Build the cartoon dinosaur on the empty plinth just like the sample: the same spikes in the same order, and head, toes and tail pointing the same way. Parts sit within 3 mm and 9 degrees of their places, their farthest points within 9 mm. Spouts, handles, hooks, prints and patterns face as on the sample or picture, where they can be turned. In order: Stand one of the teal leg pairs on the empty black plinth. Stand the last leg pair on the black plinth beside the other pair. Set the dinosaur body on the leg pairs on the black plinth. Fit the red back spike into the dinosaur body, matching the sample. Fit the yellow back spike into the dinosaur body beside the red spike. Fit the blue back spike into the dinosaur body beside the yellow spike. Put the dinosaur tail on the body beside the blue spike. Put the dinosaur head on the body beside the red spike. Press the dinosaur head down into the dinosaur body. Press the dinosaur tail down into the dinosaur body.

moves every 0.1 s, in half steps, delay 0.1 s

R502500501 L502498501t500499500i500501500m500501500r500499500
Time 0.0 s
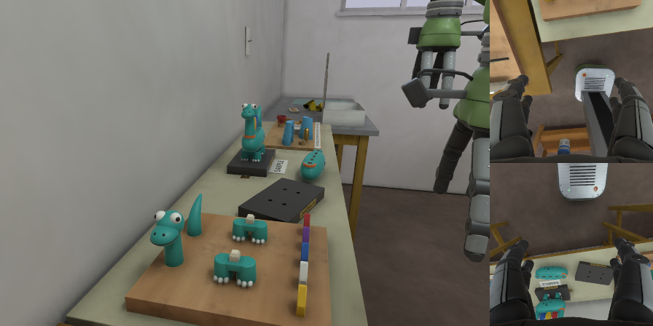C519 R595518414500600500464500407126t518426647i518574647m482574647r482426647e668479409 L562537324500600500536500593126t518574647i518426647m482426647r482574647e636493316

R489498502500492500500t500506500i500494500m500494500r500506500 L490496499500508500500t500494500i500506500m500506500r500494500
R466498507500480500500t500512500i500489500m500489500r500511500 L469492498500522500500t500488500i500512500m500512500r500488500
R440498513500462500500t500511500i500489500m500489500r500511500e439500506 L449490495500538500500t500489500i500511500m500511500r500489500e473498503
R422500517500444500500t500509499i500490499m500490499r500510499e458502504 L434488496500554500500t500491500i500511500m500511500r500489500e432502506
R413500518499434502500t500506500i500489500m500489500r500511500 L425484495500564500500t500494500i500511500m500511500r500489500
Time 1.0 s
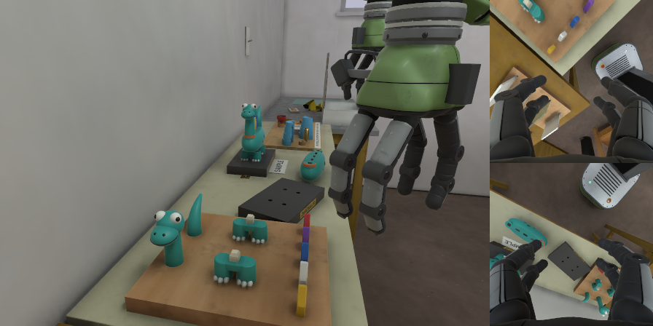C519 R566518420501600500532500405083t518450647i518549647m482549647r482451647e640473412 L537533322500600500587500549077t518550647i518457647m482457647r482543647e611492318

Rt500506500i500483499m500483499r500517499 Lt500491500i500512500m500512500r500488500
Rt500502500i500500499m500500499r500500499 Lt500491500i500511500m500511500r500489500
Rt500507500i500496500m500496500r500504500 Lt500492500i500505500m500505500r500495500
Rt500501500i500508500m500508500r500492500 Lt500489500i500504500m500504500r500496500
Lt500498499i500504499m500504499r500496499
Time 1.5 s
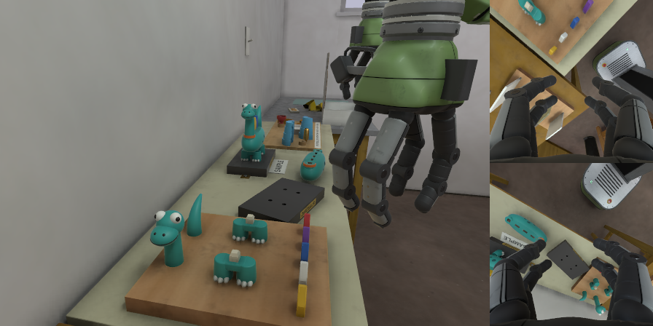C519 R566518420500600500533500406071t518455647i518542646m482542646r482458646e640474412 L537532322500600500588500548051t518536647i518469647m482469647r482530647e611492318

Ri500505500m500505500r500495500 Lt500493498i500514497m500514497r500487497
R502500501t500499500 L502500501t500496500i500501500m500501500r500499500
R504508499 L504508499r500503501
R504524499e500524500 L504524499t500499500i500499500m500499500r500501500e500518500
R502542501e500540500 L502540501t500498500i500497500m500497500r500503500e500534500
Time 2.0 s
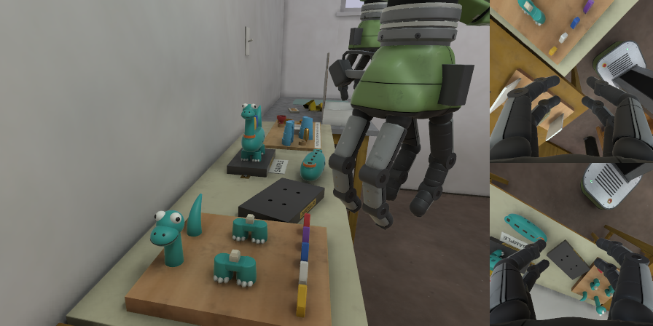C519 R566520420500600500533500406077t518454647i518546646m482546646r482454646e641476412 L537535322500600500588501548040t518530646i518474646m482474646r482527646e611493318

R502550501e500550500 L502550501e498544499
R502548501e500548500 L500548500e498546499
R502544501e500546500 L503544499e498546499
R502544501e500546500 L502542501e498546499
R503542499e498544499 L504540501e498544499
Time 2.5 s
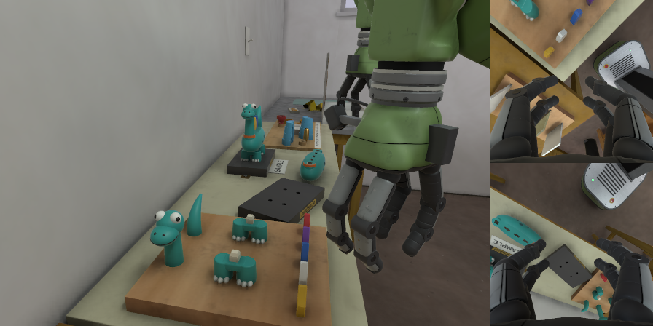C519 R566532420500600500533500406077t518454647i518546646m482546646r482454646e641486412 L537547322500600500588500548041t518528646i518472646m482472646r482528646e611503318

R504534499e498538499 L502534501e496540501
R502516501e498524499 L503518499e496526501
hold
R502498501
hold
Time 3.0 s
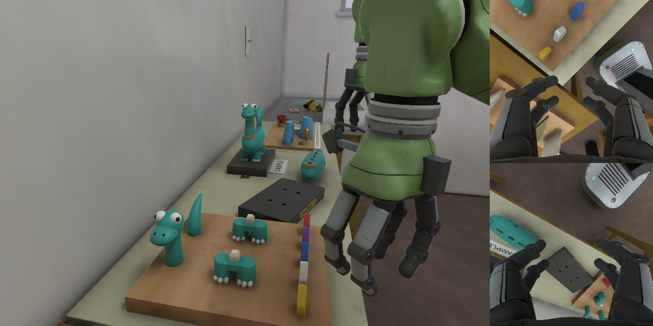C519 R566537420500600500533500406077t518454647i518546646m482546646r482454646e640494412 L537552322500600500588500548041t518528646i518472646m482472646r482528646e611511318

hold
L502498501
B505497498
B515489493
B528479488
B538471483
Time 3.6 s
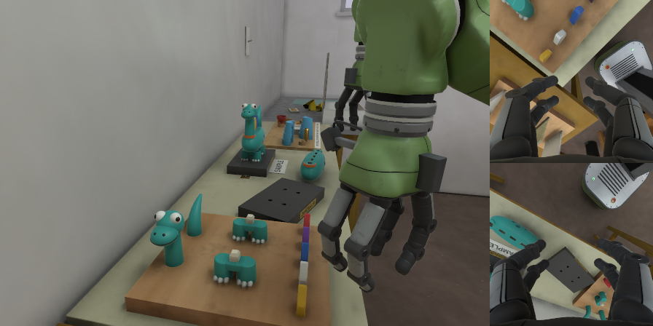C519 R565537424500600501532501405077t518454647i518546646m482546646r482454646e637494419 L535552326499600500588500547041t518528646i518472646m482472646r482528646e606511325

B545467480
B545466480
B541470482
B531477486
L511496487502500501500 B518488492
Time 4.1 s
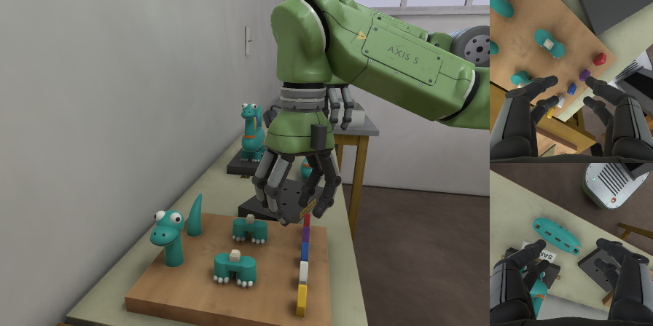C519 R554539458501600499525499403077t518454647i518546646m482546646r482454646e628494443 L517553362500600499591500541041t518528646i518472646m482472646r482528646e591511352

hold
hold
R503496491502500501500
L497500501
hold
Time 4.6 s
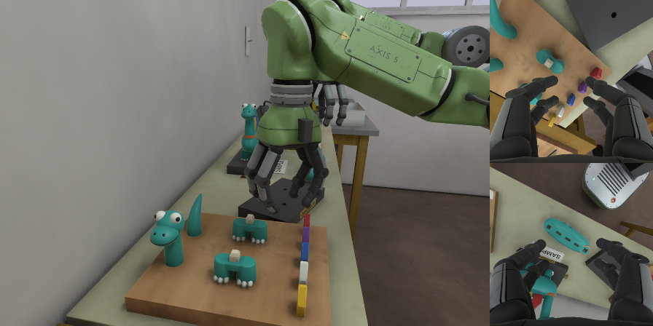C519 R555537458500600500525500403077t518454647i518546646m482546646r482454646e628494444 L517552363500600500591500541041t518528646i518472646m482472646r482528646e590511353

hold
hold
hold
hold
hold
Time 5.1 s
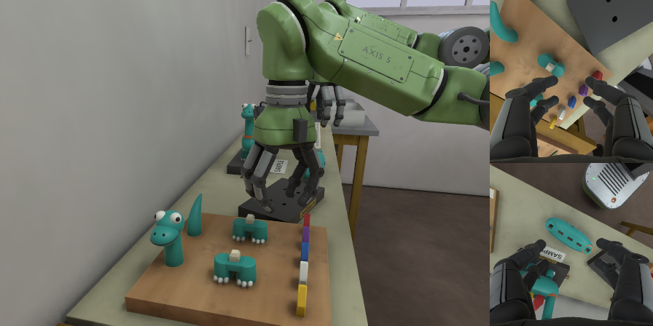C519 R554538460500600500524500403077t518453647i518546646m482546646r482454646e627494445 L516553365500600500591500540041t518528646i518472646m482472646r482528646e590511354

R500512500500486500500 L498498499500514500500
R495526502500470500500 L492500504500530500500
R494536504500454500500 L488500504500546500500
R495540502500442500500 L488498504500558500500
R496542499500436500500 L489498502500566500500
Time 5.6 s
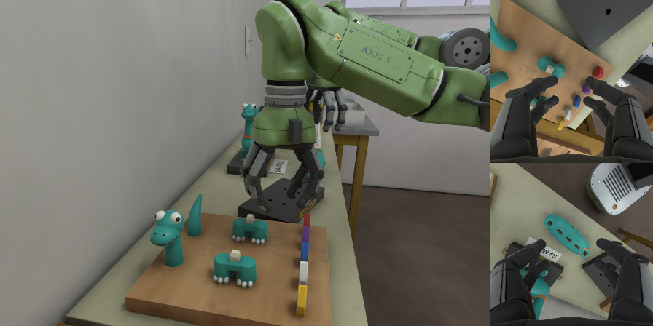C519 R553543460500600500548500412077t518453647i518546646m482546646r482454646e627496445 L514552365500600500599500517041t518528646i518472646m482472646r482529646e587511354

R496540499499434502500 L490498503500568500500
R496540501499434502500 L491498501500568500500
R496538501499438502500 L491498501500568500500
R496534501499452502500 L489496502499570502500e487498502
R497528501502468501500 L490498503500570500500e489496502
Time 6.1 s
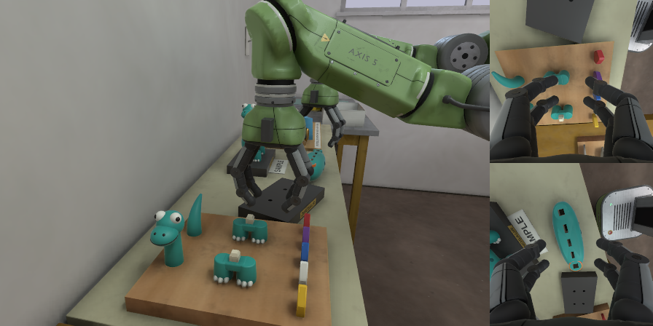C519 R551554460500600500588499453077t518453647i518546646m482546646r482454646e626498445 L511552365500600500590500456041t518528646i518472646m482472646r482529646e584512354

R500514500502484501500 L492498504500568500500e489498502
R503504499 L491498501500568500500
L491498501500570500500
R502498501499500502500 L490498503500570500500
L490498503500568500500
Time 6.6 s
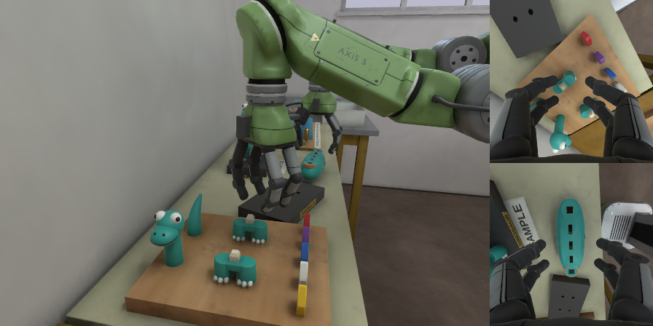C519 R550557460500600500593500462077t518453647i518546646m482546646r482454646e626499445 L508552366500600500547500411041t518528646i518472646m482471646r482529646e581512355

L489498502500568500500
L489498502500566500500e485496501
L489498502502562501500e487494502
L490498503500548500500e489496502
L493498502499534502500
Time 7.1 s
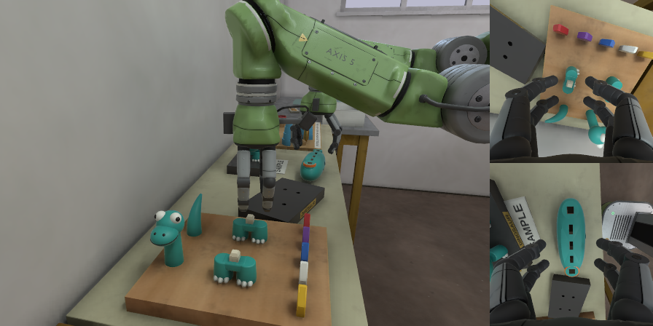C519 R550557460500600500593500462077t518453647i518546646m482546646r482454646e626499445 L505552366501600500494500400041t518528646i518472646m482471646r482529646e578512355

L497496501499518502500
hold
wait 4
R504498501 L504498501
hold
L504496501
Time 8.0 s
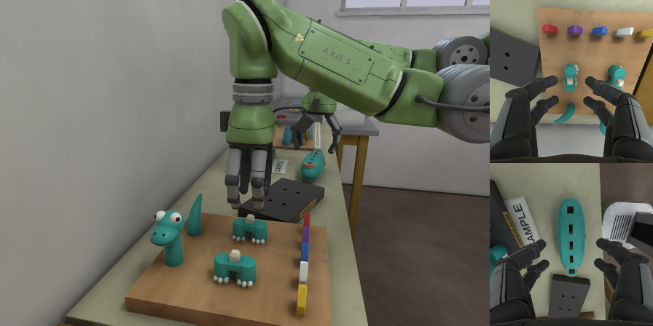C519 R551557460500600500593500462077t518453647i518546646m482546646r482454646e627499445 L504552367500600500479500402041t518528646i518472646m482471646r482529646e577512356

hold
hold
L502524501t500498500i500502500m500502500r500498500
L501548503i500503500m500503500r500497500
L501556503t500491498i500513497m500513497r500487497
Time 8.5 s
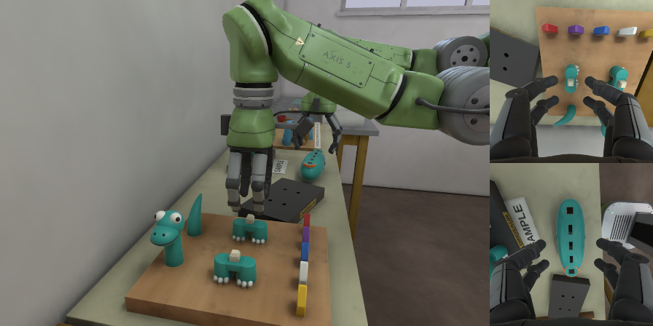C519 R551557460500600500593500462077t518453647i518546646m482546646r482454646e627499445 L504555367500600500479500402039t518527646i518472646m482472646r482528646e577513356

L501548503t500496500i500503500m500503500r500497500
L502538501t500498500i500503500m500503500r500497500
L502526501t500493498i500509498m500509498r500491498
L502514501t500497501i500503501m500503501r500497501
Lt500498501i500498501m500498501r500503501
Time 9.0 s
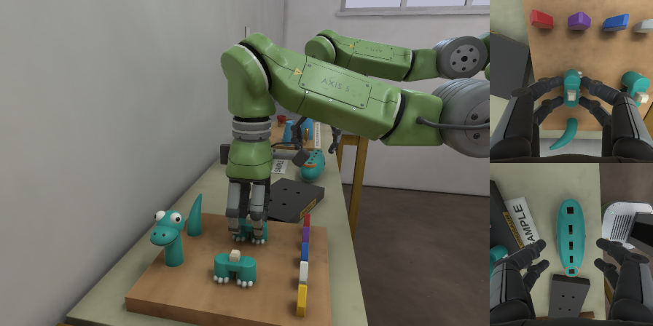C519 R551557460500600500593500462077t518453647i518546646m482546646r482454646e627499445 L503566367500600500479500402022t518520646i518481645m482481645r482519645e579517356

Lt500496499i500507498m500507498r500493498
R502500501 Lt500488495i500519492m500519492r500480492
Lt500482492i500528487m500527488r500472488
L504496501r500474489
L504482501i500526488r500475489
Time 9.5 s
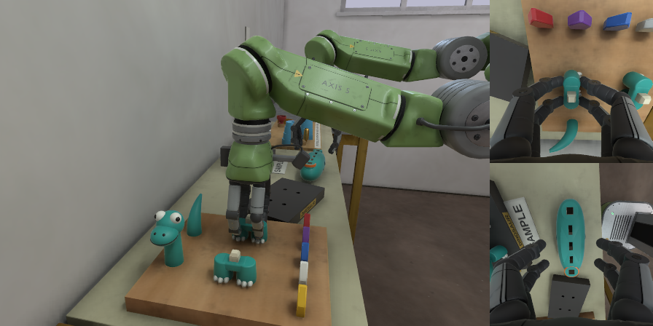C519 R551557460500600500593500462077t518453647i518546646m482546646r482454646e627499445 L504566367500600500479500402020t518518646i518483645m482482645r482518645e579517356

L506468506500502500500
L517464529500506500500m500524489
L532470554500510500500
L543480577500516500500
L547486589500520500500
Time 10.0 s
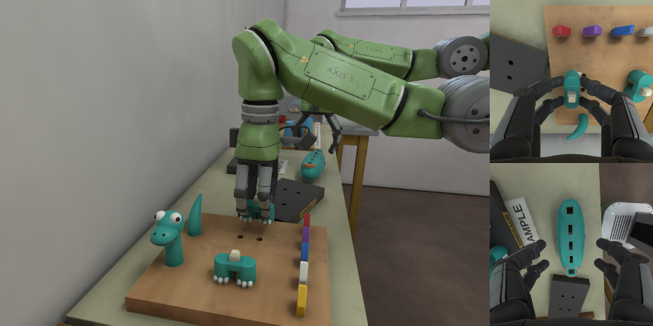C519 R551557460500600500593500462077t518453647i518546646m482546646r482454646e627499445 L509560378500600500472500404020t519518646i518483645m482482645r482518645e582516359

L550490594501522498500
L552494594503524499500
L552496594503524499500
L550496594502522501500
L549500589500520500500
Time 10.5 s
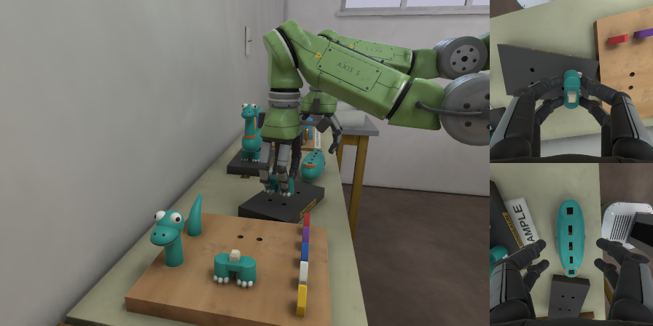C519 R551557460500600500593500462077t518453647i518546646m482546646r482454646e627499445 L522558403500600500453500412020t519518646i518483645m482482645r482518645e587515366

L546506582500518500500
L535512563503512499500
L522516540503508499500
L511512517
Re497498501 Le499510504
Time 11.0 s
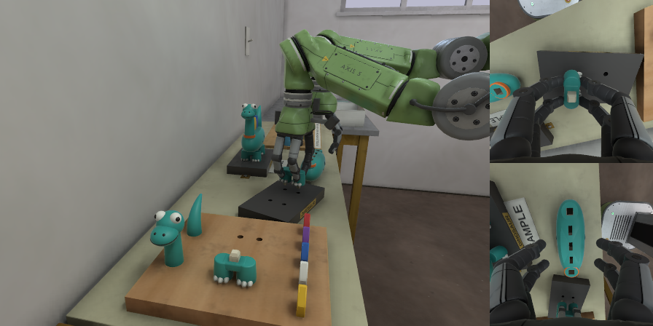C519 R551557460500600500593500462077t518453647i518546646m482546646r482454646e627499445 L529561417500600500444500417020t519518646i518483645m482482645r482518645e588515370

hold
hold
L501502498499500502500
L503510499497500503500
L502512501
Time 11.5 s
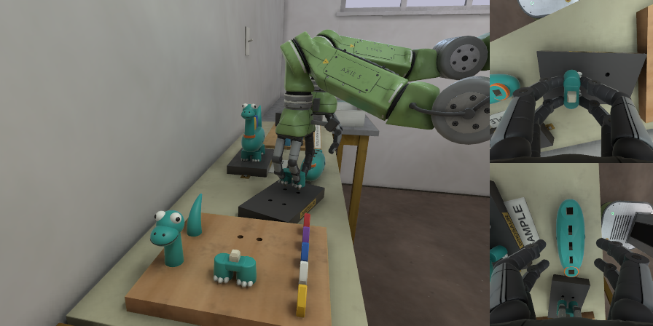C519 R551557460500600500593500462077t518453647i518546646m482546646r482454646e627499445 L529562417499600500444499417020t519518646i518483645m482482645r482518645e589517370

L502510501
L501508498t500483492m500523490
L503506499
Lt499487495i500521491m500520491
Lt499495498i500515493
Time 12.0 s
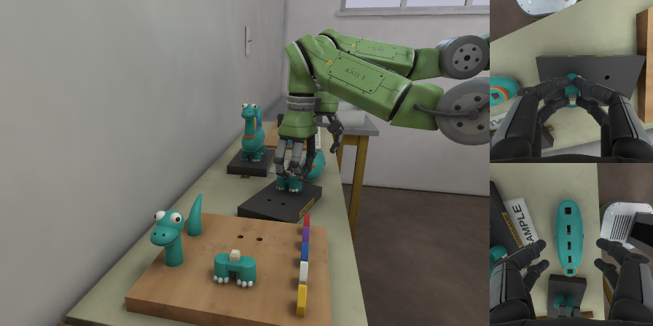C519 R552557460499600500593501462077t518453647i518546646m482546646r482454646e627499445 L530562416498600499444498417000t519506640i518494641m482488643r482516644e589517370

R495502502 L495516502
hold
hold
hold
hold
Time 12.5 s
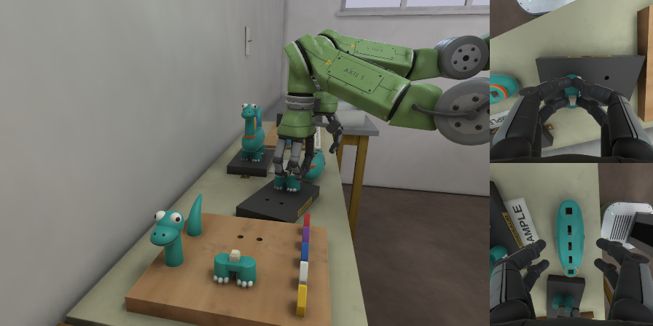C519 R551557460500600500593500462077t518453647i518546646m482546646r482454646e626499445 L529562417497600500444498417000t518507641i518495641m482488643r482516644e589518370

hold
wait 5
Lt500498499i500509495m500517492r500479491
Lt500504502i500501500m500508497r500488496
Lt500511504i500490503m500498501r500498500
Lt500512504i500487504m500495502r500502501
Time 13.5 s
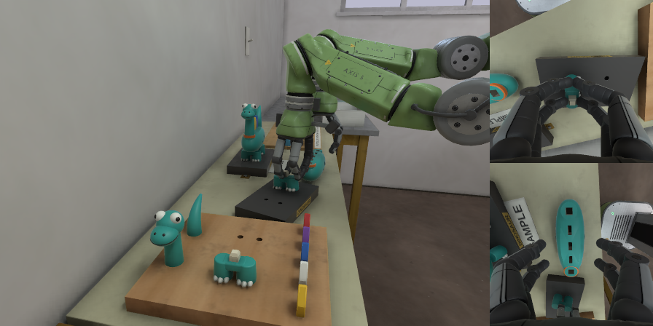C519 R551557460500600500593500462077t518453647i518546646m482546646r482454646e626499445 L529562417497600500444498417000t518508641i518495641m482488643r482515644e589518370

Lt500502501i500496502m500503500r500494499
Lt500490496i500512494m500514495r500484494
Lt500484494i500521490m500520492r500478491
Lt500489495i500516492
Lt500496498i500509496m500518493r500480492
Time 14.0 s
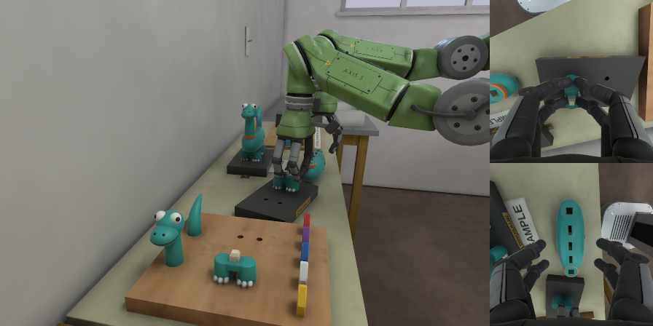C519 R551557460500600500593500462077t518453647i518546646m482546646r482454646e627499445 L529563417497600500444498417000t518508641i518495640m482487643r482515643e589518370

Lt500503501i500498502m500509498r500489497
Lt500510503i500488505m500499501r500499501
Lt500511504i500485505m500496502r500502502
Lt500503501i500495502m500503499r500494499
Lt500490496i500512494m500514495r500484494
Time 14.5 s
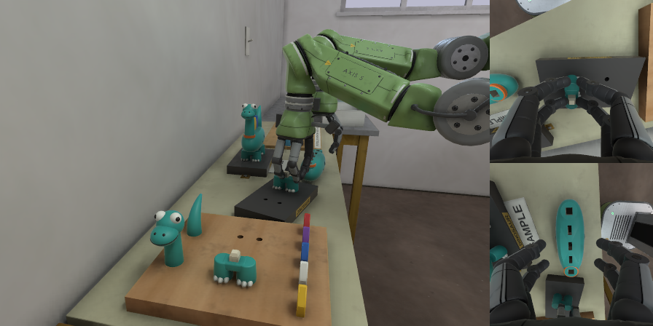C519 R551557460500600500593500462077t518453647i518546646m482546646r482454646e627499445 L529563417497600500444498417016t518518645i518486644m482487643r482515644e589518370

Lt500484493i500522489m500520491r500478490
L505514498t500488495i500516492
Lt500496498i500506497m500518492r500480491
Lt500503501i500497502m500509497r500489497
Lt500510504i500487506m500499502r500499501
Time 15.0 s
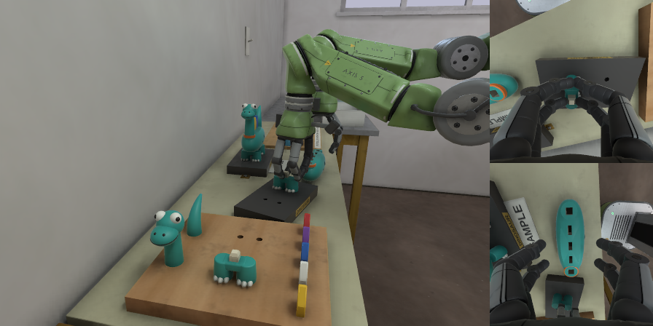C519 R551557460500600500593500462077t518453647i518546646m482546646r482454646e627499445 L529563417497600500444498417000t518509641i518497639m482487643r482515643e589518370

Lt500511504i500485506m500496502r500502502
Lt500503501i500496502m500504500r500495499
Lt500490496i500513494m500514495r500484495
Lt500484493i500521489m500520491r500478491
hold
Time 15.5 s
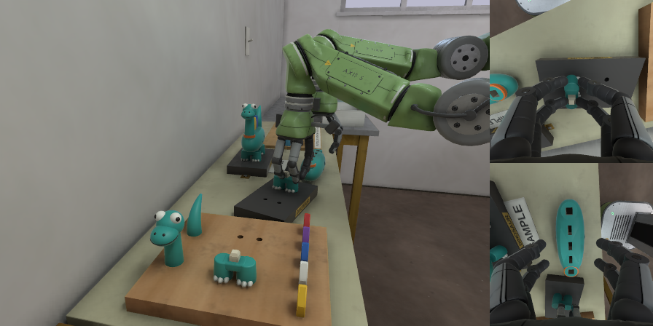C519 R551557460500600500593500462077t518453647i518546646m482546646r482454646e627499445 L529563417497600500444498417008t518514644i518490643m482487643r482515644e589518370

Lt500496498i500506497m500518492r500480492
Lt500503501i500497502m500509497r500489496
Lt500510504i500487506m500499501r500499501
Lt500511504i500485506m500496502r500502502
Lt500503501i500496501m500504499r500495499
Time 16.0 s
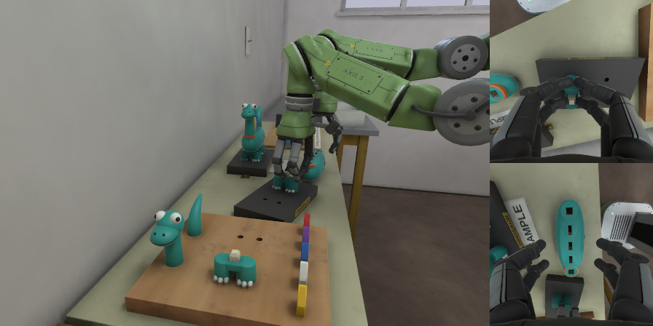C519 R551557460500600500593500462077t518453647i518546646m482546646r482454646e627499445 L529563417497600500444498417003t518513643i518493642m482487643r482515644e589518370

Lt500490496i500513494m500514495r500484494
Lt500484493i500521489m500520491r500478490
Lt500488495i500516492
Lt500496498i500506497m500518492r500480492
Lt500503501i500497502m500509497r500489497
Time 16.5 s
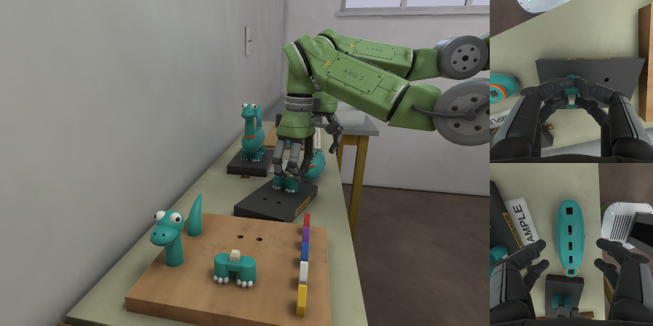C519 R551557460500600500593500462077t518453647i518546646m482546646r482454646e627499445 L529563417497600500444498417000t518509641i518497639m482487643r482515644e589518370

Lt500510504i500487505m500499501r500499501
Lt500511504i500485506m500496502r500502502
Lt500502501i500496502m500504500r500495499
Lt500490496i500513494m500514495r500485494
Lt500484493i500521489m500520491r500478490
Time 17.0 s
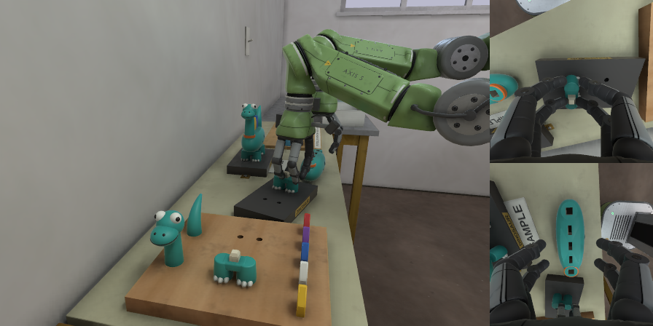C519 R551557460500600500593500462077t518453647i518546646m482546646r482454646e627499445 L529563417497600500444498417014t518517644i518487644m482487643r482515644e589518370

Lt500488495i500516492
Lt500497499i500505498m500517493r500481493
Lt500504502i500496503m500508498r500490498
Lt500511503i500486505m500498501r500500501
Lt500511504i500485506m500496502r500503502
Lt500502501i500496502m500503500r500496500
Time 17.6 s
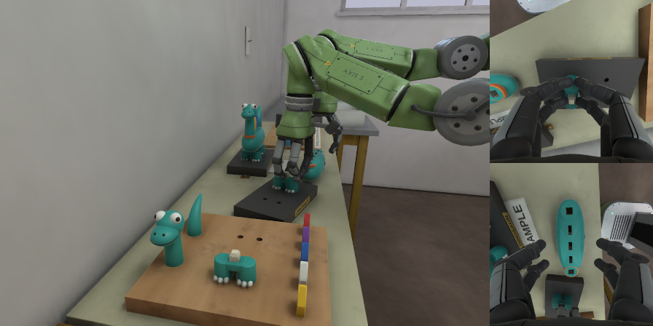C519 R551557460500600500593500462077t518453647i518546646m482546646r482454646e627499445 L529563417497600500444498417005t518513643i518493642m482487643r482514644e589518370

Lt500490496i500513494m500513495r500486494
Lt500483493i500523489m500520491r500479491
Lt500488495i500517491
Lt500495498i500507497m500518492r500480492
Lt500503501i500497502m500509497r500490497
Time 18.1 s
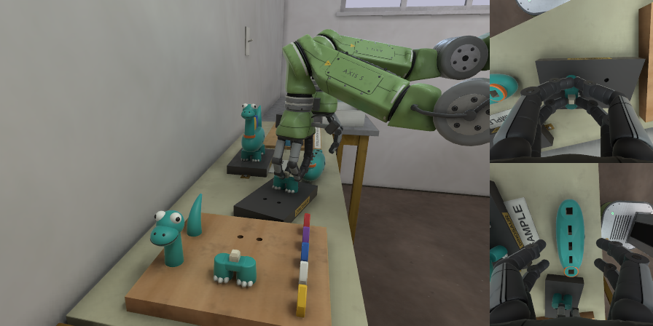C519 R551557460500600500593500462077t518453647i518546646m482546646r482454646e627499445 L529563417497600500444498417000t518509642i518497640m482487643r482514644e589518370

Lt500510504i500487505m500499501r500500501
Lt500511504i500485505m500496502r500503502
Lt500503501i500496501m500504499r500495499
Lt500490495i500513494m500514494r500485494
Lt500484493i500521490m500520491r500479491
Li500516492
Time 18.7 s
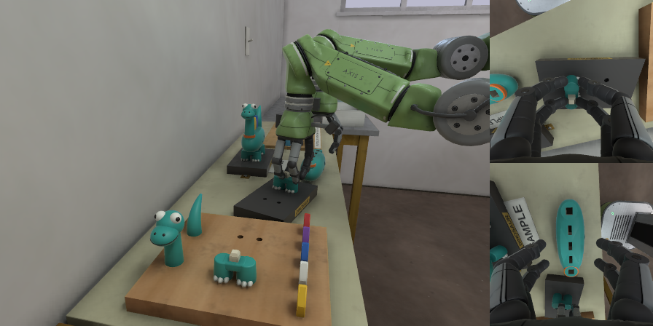C519 R551557460500600500593500462077t518453647i518546646m482546646r482454646e627499445 L529563417497600500444498417001t518511642i518494641m482487643r482515644e589518370

Lt500496498i500506497m500518492r500480491
Lt500503501i500497502m500509497r500490497
Lt500510504i500487505m500499501r500499501
Lt500511504i500485506m500496502r500503502
Lt500502501i500497501m500505499r500494499
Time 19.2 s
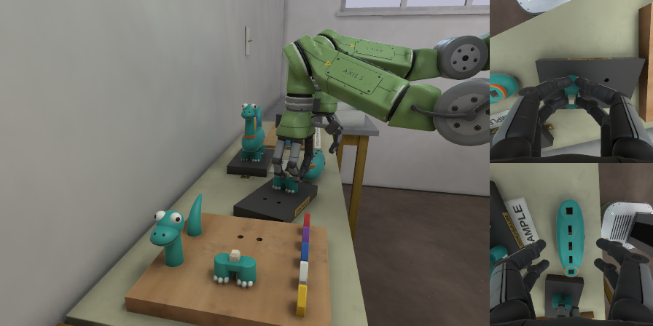C519 R551557460500600500593500462077t518453647i518546646m482546646r482454646e627499445 L529563417497600500444498417009t518515644i518490643m482487643r482515644e589518370

Lt501489496i500514494m500515494r500484494
Lt501484493i500521489m500520491r500479490
Lt500489495i500516492
Lt500497499i500505498m500517493r500481493
Lt500504502i500496503m500508498r500491498
Lt500511503i500486505m500498501r500501501
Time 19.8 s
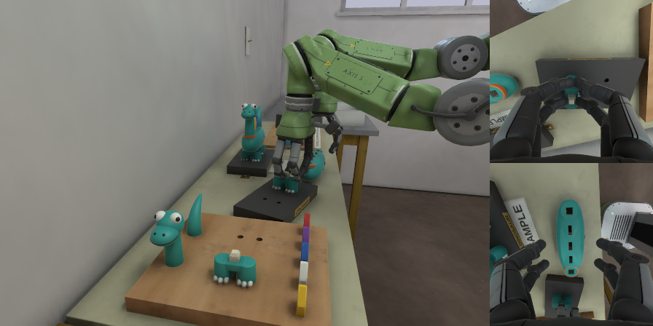C519 R551557460500600500593500462077t518453647i518546646m482546646r482454646e627499445 L529563417497600500444498417000t519509642i518497640m482487643r482514644e589518370

Lt500511503i500485505m500496502r500503501
Lt500502501i500496502m500503500r500496500
Lt500490497i500513495m500513496r500485495
Lt500484493i500522489m500520491r500478490
Lt500488495i500517491r500478491
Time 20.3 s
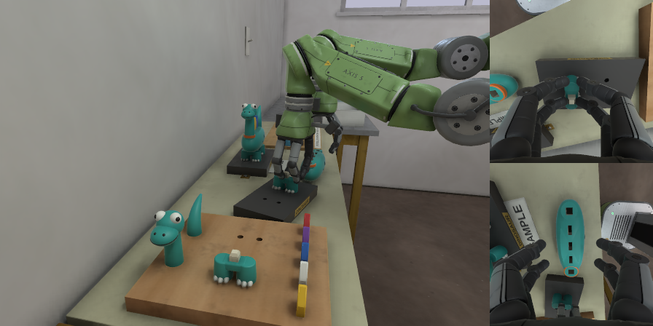C519 R551557460500600500593500462077t518453647i518546646m482546646r482454646e627499445 L529563417497600500444498417000t519509642i518497640m482487643r482515644e589518370

Li500509496
Lt500500501i500500501m500513495r500486495
Lt500507503i500491504m500503500r500495499
Lt500512504i500485506m500496502r500503502
Lt500507502i500490504m500499501r500499501
Lt500495498i500506497m500510497r500488496
Lt500484493i500521489m500520491r500479491
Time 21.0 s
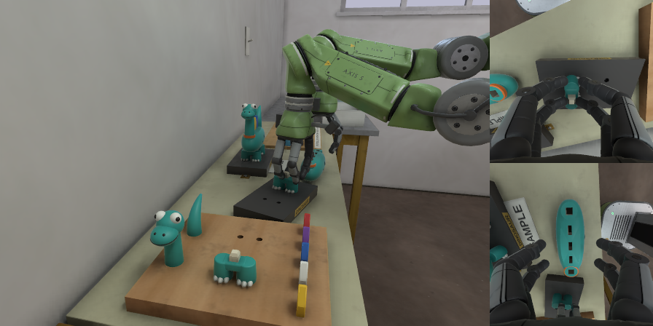C519 R551557460500600500593500462077t518453647i518546646m482546646r482454646e627499445 L529563417497600500444498417017t519519645i518486645m482487643r482515644e589518370

Lr500478490
Lt500493497i500511495
Lt500499500i500502500m500514495r500484494
Lt500506502i500493503m500505498r500493498
Lt500511504i500484506m500496502r500502502
Lt500509503i500487505m500497502r500501501
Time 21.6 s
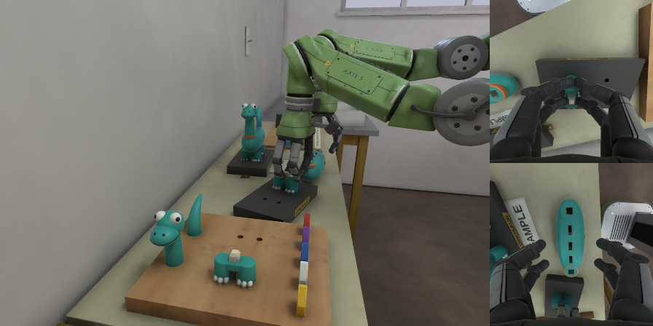C519 R551557460500600500593500462077t518453647i518546646m482546646r482454646e627499445 L529563417497600500444498417002t519512643i518494641m482487643r482515644e589518370

Lt500497499i500503499m500508498r500491497
Lt500486494i500519490m500518492r500481492
Lt500485493i500521489m500520491r500479490
Lt500491496i500513494r500479491
Lt500500501i500500501m500513495r500486495
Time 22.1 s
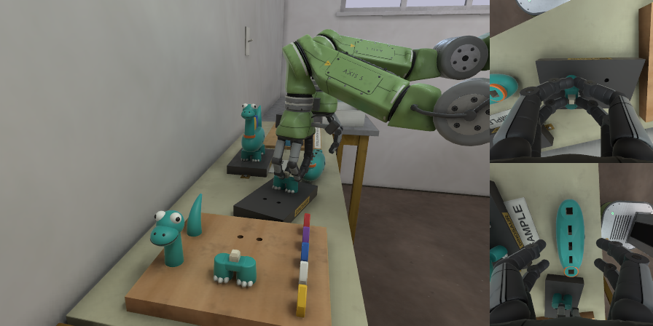C519 R551557460500600500593500462077t518453647i518546646m482546646r482454646e627499445 L529563417497600500444498417000t519509641i518497639m482487643r482515644e589518370

Lt500507503i500491505m500503500r500495500
Lt500511504i500484506m500496502r500502502
Lt500508502i500489504m500498501r500500501
Lt500496498i500505497m500509497r500490497
Lt500485494i500520490m500519492r500480492
Lt500485494i500520490m500520491r500479491
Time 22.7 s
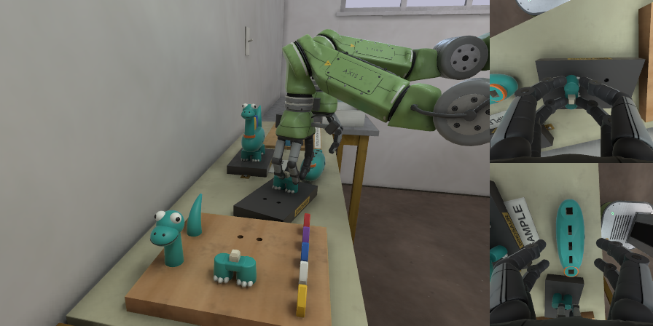C519 R551557460500600500593500462077t518453647i518546646m482546646r482454646e627499445 L529563417497600500444498417014t519517644i518487644m482487643r482514644e589518370

Li500512494
Lt500499500i500501500m500514495r500485495
Lt500506502i500492504m500504499r500495499
Lt500512504i500484506m500496502r500503502
Lt500509503i500489504m500498501r500500501
Lt500496499i500505498m500509497r500490497
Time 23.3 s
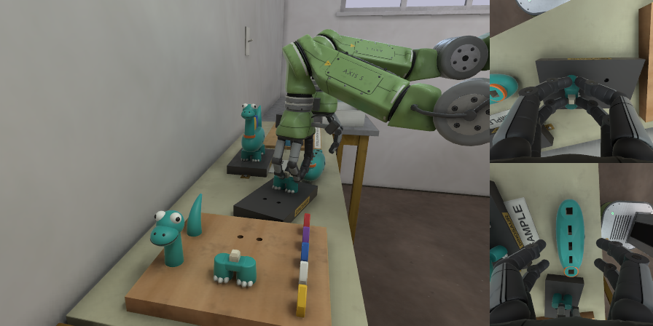C519 R551557460500600500593500462077t518453647i518546646m482546646r482454646e627499445 L529563417497600500444498417008t519515644i518490643m482487643r482515644e589518370

Lt500485494i500520490m500519492r500480491
Lt500485493i500520490m500520491r500479490
Lt500492496i500512494
Lt500499500i500501500m500514495r500485495
Lt500506502i500492504m500504499r500495499
Lt500512504i500484506m500496502r500503502
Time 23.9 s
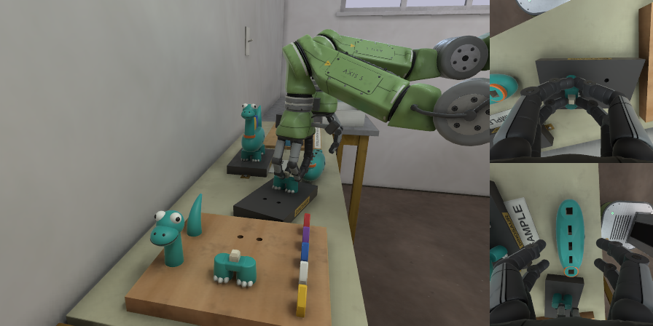C519 R551557460500600500593500462077t518453647i518546646m482546646r482454646e627499445 L529563417497600500444498417000t519509642i518497640m482487643r482514643e589518370

Lt500509503i500488504m500498501r500500501
Lt500496499i500504498m500509498r500490497
Lt500485494i500520491m500519492r500480492
Lt500485493i500521490m500520491r500479490
Lt500492496i500512494
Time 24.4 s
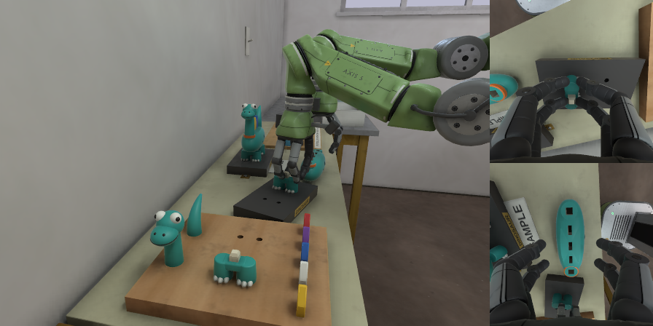C519 R551557460500600500593500462077t518453647i518546646m482546646r482454646e627499445 L529563417497600500444498417000t519509642i518497640m482487643r482515644e589518370

Lt500499500i500501500m500514495r500485495
Lt500507502i500492503m500504499r500494499
Lt500512504i500484506m500496502r500503502
Lt500508503i500488504m500498501r500500501
Lt500496499i500504498m500509497r500490497
Lt500485494i500520491m500519492r500480492
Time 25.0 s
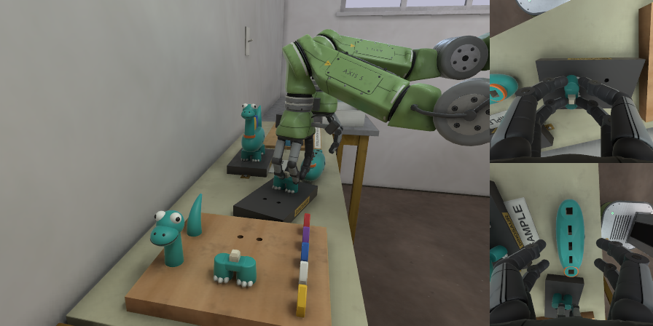C519 R551557460500600500593500462077t518453647i518546646m482546646r482454646e627499445 L529563417497600500444498417018t519518645i518485644m482487643r482515644e589518370

Lt500485493i500521490m500520491r500479490
Lt500492496i500512494
Lt500499500i500501500m500514495r500485495
Lt500507503i500492504m500504500r500494499
Lt500512504i500484506m500496502r500503502
Lt500508503i500489504m500498501r500500501
